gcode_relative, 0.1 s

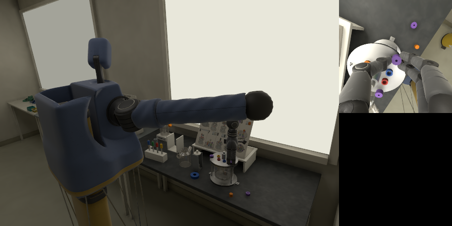R 638 -449 182, 0 0 -100, -88 -47 0, 15, tips 0 -20 176, 15 20 178, -15 17 178. Base. Camera -448 -1109 954, 63 71 -33, 73 -68 -6

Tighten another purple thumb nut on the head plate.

G91 G1 X0.6 Y-0.3 Z0.0 A0.1 B-0.1 C-10.3 S0.4
